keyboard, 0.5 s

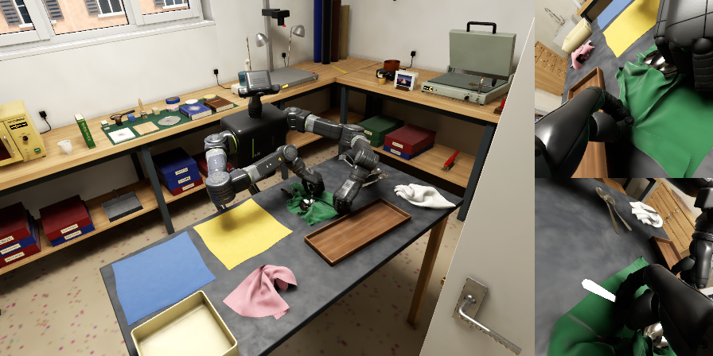R 133 808 1119, -1 100 1, 98 1 -18, 18, tips 15 30 124, 24 63 125, 6 64 125, -10 40 66, -21 39 59. L 230 809 986, 0 100 0, 81 0 59, 0, tips 16 -49 122, 25 -52 125, 7 -49 124, -10 -43 56, -22 -42 51. Base. Camera 823, -4 54 84, 100 8 0

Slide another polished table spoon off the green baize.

R> x9 thumb 0 4 -1 index 0 -5 0 middle 0 -5 0
